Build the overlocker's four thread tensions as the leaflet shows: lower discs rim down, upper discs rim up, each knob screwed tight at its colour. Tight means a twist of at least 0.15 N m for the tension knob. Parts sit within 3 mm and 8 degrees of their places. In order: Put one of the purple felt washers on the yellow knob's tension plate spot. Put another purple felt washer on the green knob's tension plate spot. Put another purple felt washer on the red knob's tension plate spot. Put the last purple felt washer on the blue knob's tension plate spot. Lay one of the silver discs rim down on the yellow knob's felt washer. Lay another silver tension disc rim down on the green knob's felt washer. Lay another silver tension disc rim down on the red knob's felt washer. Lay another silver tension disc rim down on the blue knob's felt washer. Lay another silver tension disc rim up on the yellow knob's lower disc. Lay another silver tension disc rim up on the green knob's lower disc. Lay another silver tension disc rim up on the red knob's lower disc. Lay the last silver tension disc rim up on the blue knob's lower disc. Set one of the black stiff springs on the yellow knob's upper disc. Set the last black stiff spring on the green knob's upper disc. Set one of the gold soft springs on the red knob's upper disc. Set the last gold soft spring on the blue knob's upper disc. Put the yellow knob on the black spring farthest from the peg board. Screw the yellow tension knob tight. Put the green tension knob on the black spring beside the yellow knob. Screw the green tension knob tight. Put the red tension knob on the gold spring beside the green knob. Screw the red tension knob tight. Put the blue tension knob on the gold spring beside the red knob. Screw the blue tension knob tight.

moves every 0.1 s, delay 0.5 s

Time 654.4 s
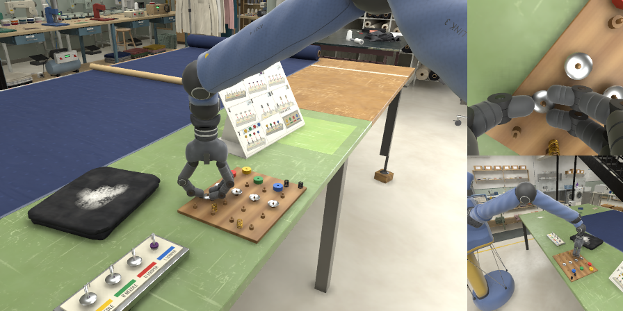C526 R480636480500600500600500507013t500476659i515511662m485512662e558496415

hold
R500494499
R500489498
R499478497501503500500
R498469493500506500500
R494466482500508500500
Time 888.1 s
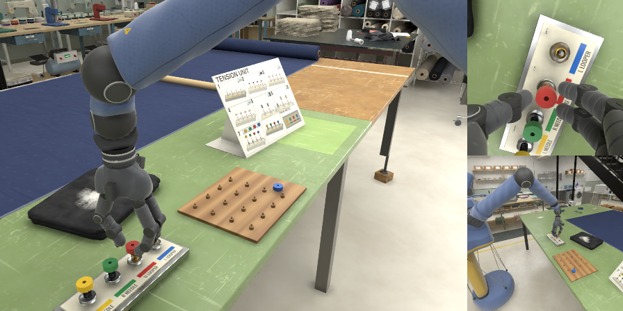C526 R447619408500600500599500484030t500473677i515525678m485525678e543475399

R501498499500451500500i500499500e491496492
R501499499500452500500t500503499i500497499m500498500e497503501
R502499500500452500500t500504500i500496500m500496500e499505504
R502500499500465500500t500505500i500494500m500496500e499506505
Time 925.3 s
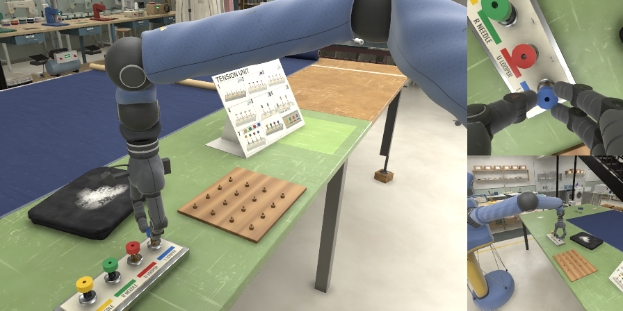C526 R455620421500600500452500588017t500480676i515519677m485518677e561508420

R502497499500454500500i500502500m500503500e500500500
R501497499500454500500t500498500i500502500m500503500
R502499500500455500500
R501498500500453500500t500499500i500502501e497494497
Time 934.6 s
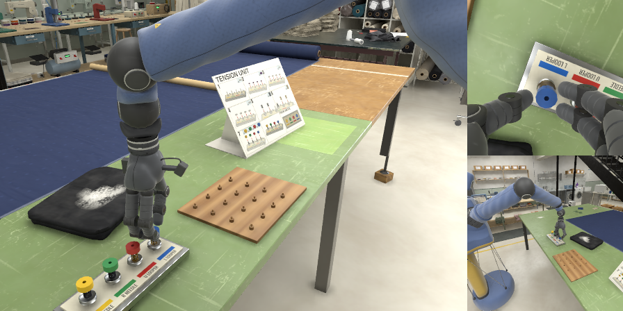C526 R455619421500600500488500401030t500473677i515525678m485525678e557490411

R500498498500447501500
R501498498500448500500e490490490
R500498498500448500500
R500498498500448500500
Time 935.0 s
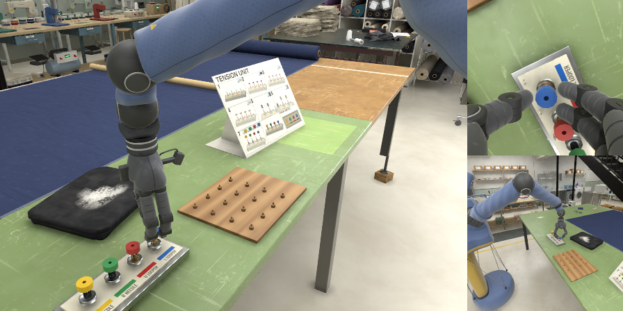C526 R455619421501600500558500419030t500473677i515525678m485525678e554484408

R501498498500448500500
R502498498500448500500
R501497498499448500500
R501497499499448501500
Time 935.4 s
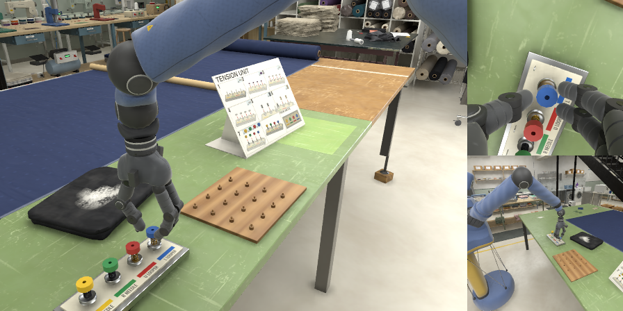C526 R454619421500600500599500484030t500473677i515525678m485525678e550477402

R502498499500448501500t500502500i500498500m500499500
R503499499500449500500t500505499i500496499m500496499e487492488
R502499498500452500500t500505500i500494500m500494500e491498494
R501501499500469500500t500505500i500495500e497505503
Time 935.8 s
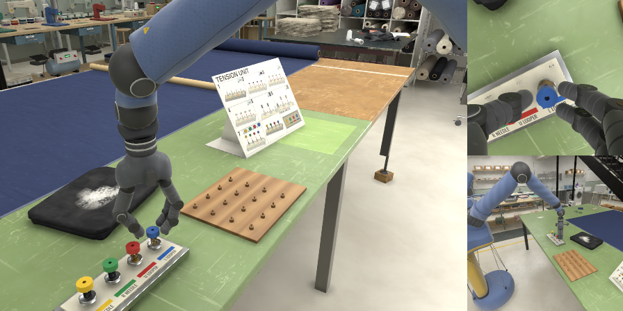C526 R454619421501600500582499557030t500473677i515525678m485525678e546469395

R501502499500488500500t500501500i500499500m500499500e501510509
Rt500503499i500499499m500499499e503512511
R501502499500503500500t500506497i500497498m500497498
R500501499500521500500t500508497i500495498m500495498e506515515
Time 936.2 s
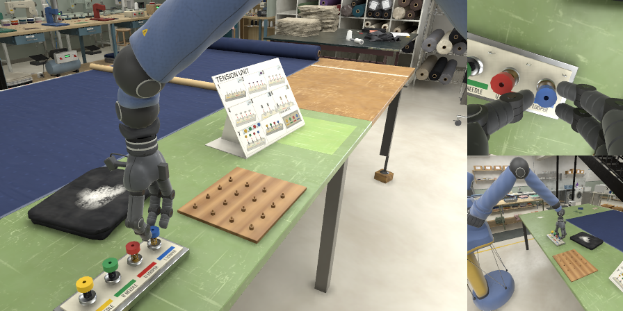C526 R455619421500600500520500598025t500476676i515523678m485523678e540463388

R499500499500541500500m500496499
R500501500501551500500i500495499m500495499
R499500500501554500500
R499500499500554500500
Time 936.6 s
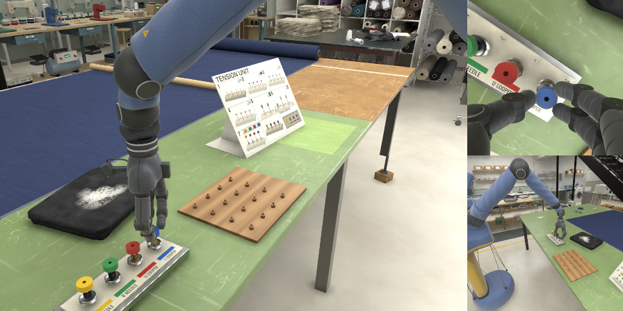C526 R455620421500600500501500600020t500478676i515520678m485520678e541464390

R500501499500554500500e509524519
R500501499501554500500
R500501499500554500500
R501500499500554500500
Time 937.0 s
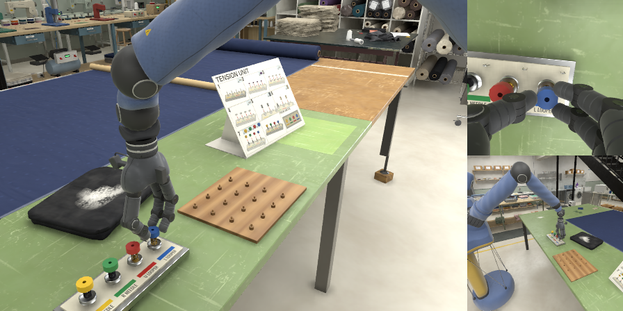C526 R455620421500600500556500583019t500479676i515520677m485520677e546470396

R501500499500554500500
R501501499500553499500e505523514
R501500499500552499500
R502500499500548500500e502514508
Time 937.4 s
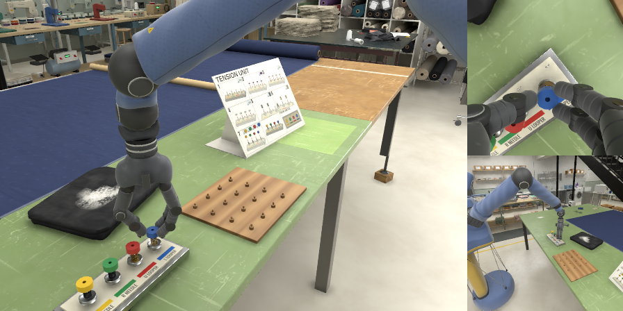C526 R454620421500600500598500520019t500479675i515520678m485521678e550477403

R502500498500545500500
R502500498500546500500
R502500498500549500500
R502500498500551500500
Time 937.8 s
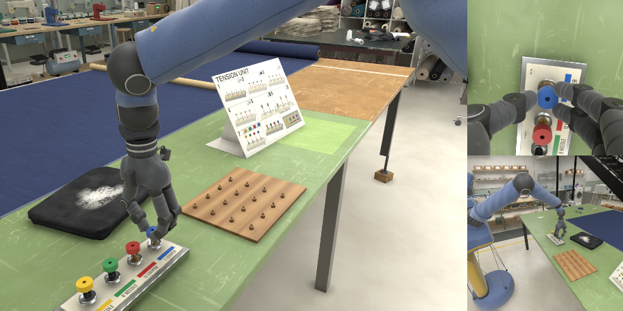C526 R454620421500600500584500446018t500479675i515520678m485520678e554484408

R503500498500552499500
R502500498500552499500
R502500497500551500500e503518508
R502500497500551500500
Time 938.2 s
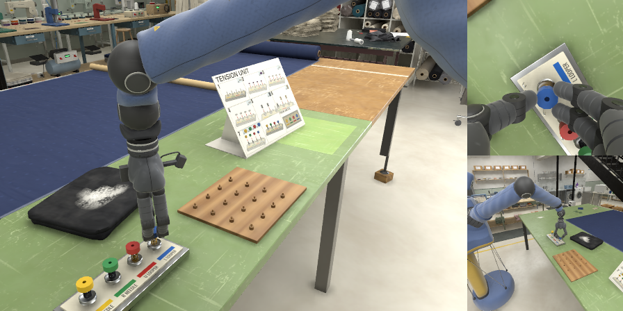C526 R455620422500600500532500405018t500479676i515519678m485520678e556489411

R502500498500552500500
R502500498500552500500e502516507
R502500497500551500500
R502500498500551500500
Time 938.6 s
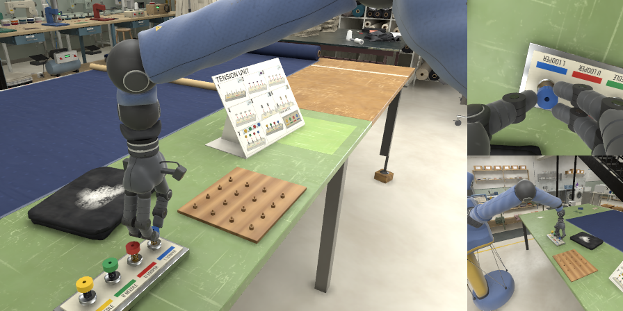C526 R455620422500600500459500409019t500479676i515519678m485520678e558493413

R501500498500551500500e500515505
R500500498500551500500
R500500498500550500500
R500500498500549500500
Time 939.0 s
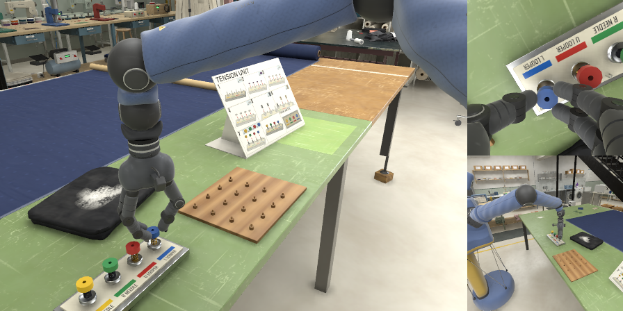C526 R456620421500600500408500462018t500479676i515519678m485520678e560499416

R500500498500550500500e499515505
R500500499500550500500
R500500499500534500500
R500500499501515500500
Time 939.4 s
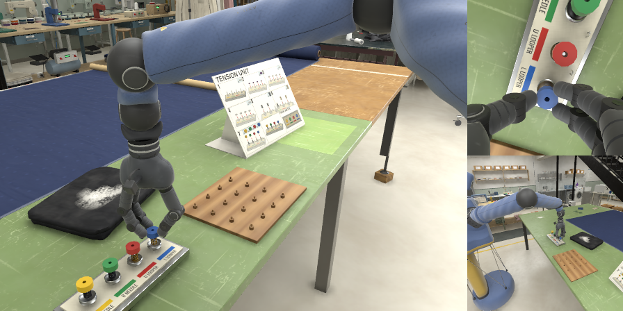C526 R456620421500600500406500534018t500479676i515519678m485520678e561504418

hold
hold
Rt500506498
R500499499t500502499i500498499m500498499e498496498
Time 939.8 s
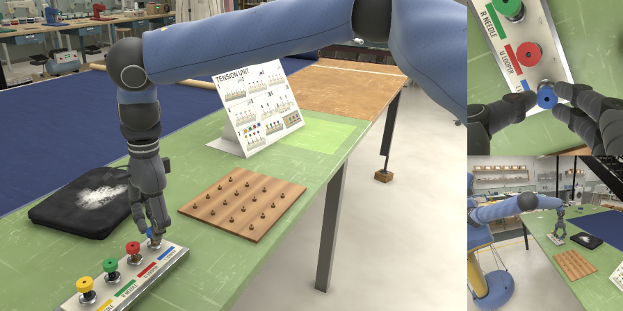C526 R455620421500600500449500586018t500479676i515519678m485520678e561507420

R500497499t500499500i500501500m500501500e497492497
R501496499500497500500t500498500i500502500m500502500e497492497
R501495499500480500500t500497500i500504500m500503500
R502496499500462500500m500503500
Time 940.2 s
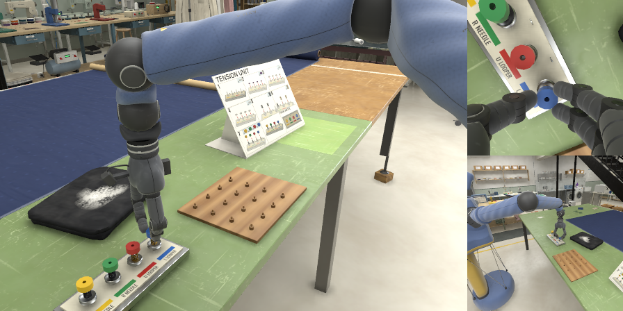C526 R455620421500600500454500589018t500479676i515519678m485520678e561508420

R502496499500455500500e499499499
R501497500500455500500t500499500i500503500m500503500e499501500
R502499500500455500500
R501498499500453500500t500499500
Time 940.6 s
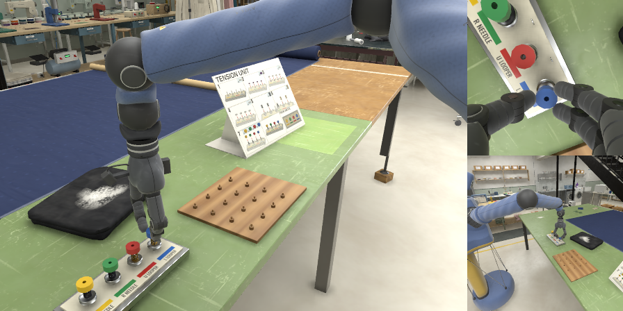C526 R455620421500600500449500586022t500476676i515521678m485521678e561505418

R501498499500451500500t500499501
R501497499500451500500t500499501e495495497
R501498499500450500500
R500499499500450500500
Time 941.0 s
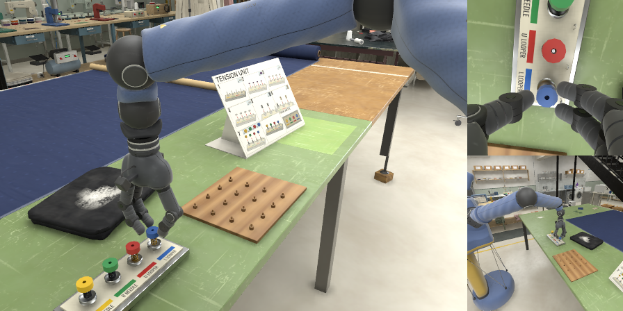C526 R456619421500600500407500537027t500475676i515524678m485524678e561502418

R499498499500451500500
R500498499500450500500
R500498499500450500500e493492495
R500498499500450500500
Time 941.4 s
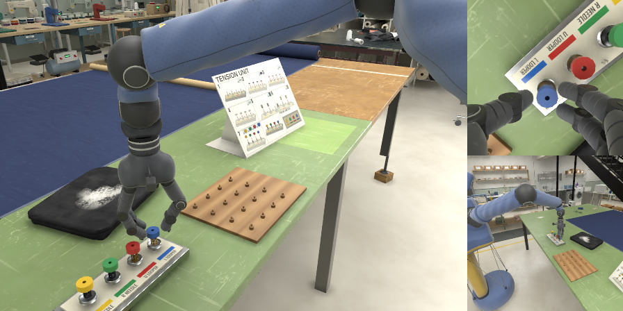C526 R456619421500600500406500466030t500473677i515525678m485525678e560498416

R499499499500450500500
R499498498500450500500
R499498498500449500500
R499498498500449500500e492490492
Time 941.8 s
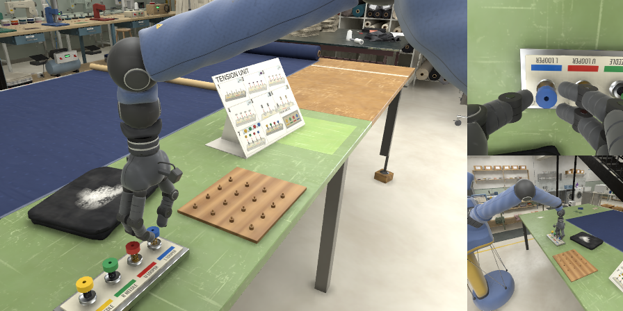C526 R456619421500600500454500411030t500473677i515525678m485525678e558492413

R500498498500448501500
R500498499500449501500
R500498499500449500500
R500498498500448500500
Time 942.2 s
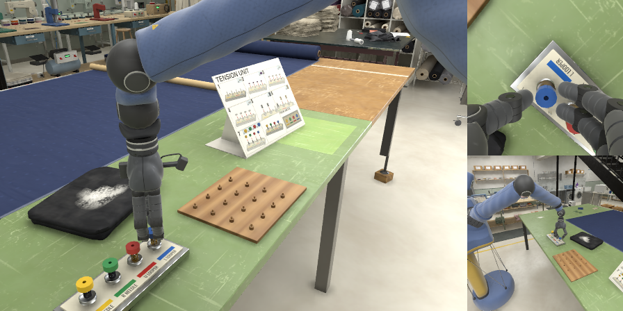C526 R455619421500600500526500403030t500473677i515525678m485525678e555487410

R500498498500447500500
R500497498500448500500e488489489
R501498498500448500500
R501498498500448501500
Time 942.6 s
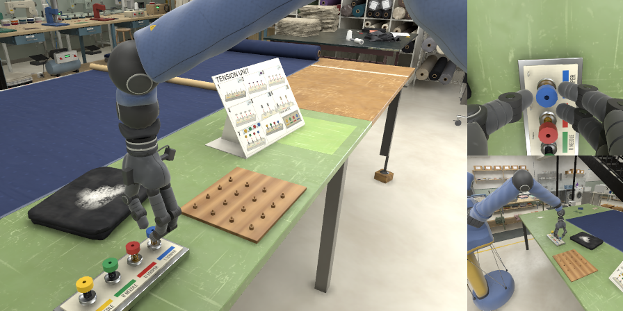C526 R454619421500600500586500449030t500473677i515525678m485525678e553480405

R501498498499448501500
R502497498500448500500
R502498499500448500500t500502499
R502499499500449500500t500507498i500496499m500496499e486492487
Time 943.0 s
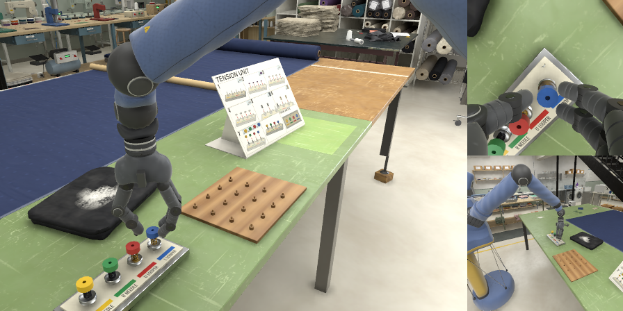C526 R454619421500600500597500524030t500473677i515525678m485525678e548473399

R502499499500454500500t500505500i500496500m500496500e492499495
R502500499500472500500e498506504
R501501499500490500500t500497501i500497501m500497501
R501502499i500497500m500496500e502512511
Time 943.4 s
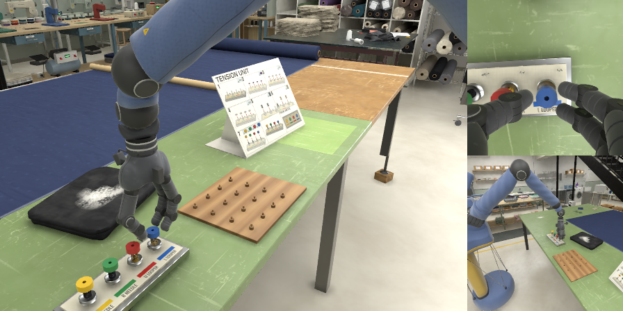C526 R454619421500600500552500585030t500473677i515525678m485525678e543466392

Ri500496500m500496500e504513512
R501500499i500496500m500495500
Ri500501500m500496500
Rm500495500
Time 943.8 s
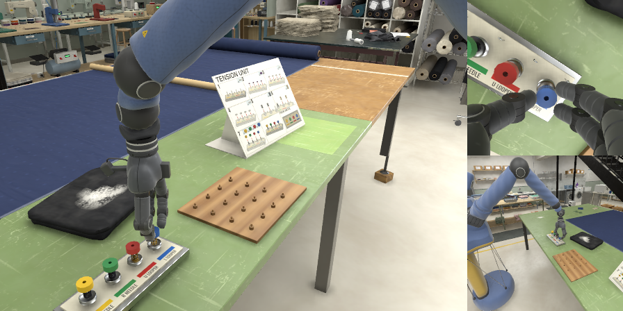C526 R455620421500600500502500600022t500478677i515522677m485522678e540463388

Rt500506499i500496499m500497499
Rt500512496i500490497m500492496
Rt500518493i500486495m500487494
R500498498500503500500t500513495i500489497m500489496
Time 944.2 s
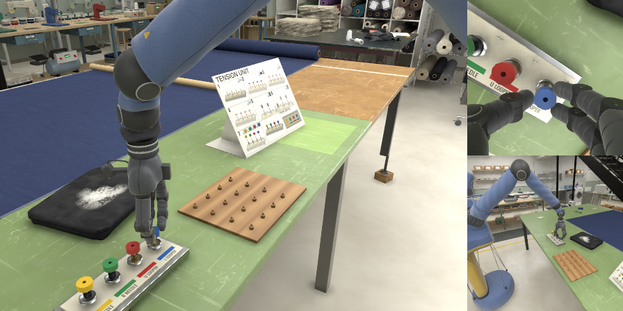C526 R455621421500600500502500600021t500475677i515519678m485518678e542466391

R500498498500521500500t500511496i500491497m500491497
R500498498500541501500
R500498499500551501500t500512496i500490497m500489496
R499498499500553500500t500514495i500488496m500487495
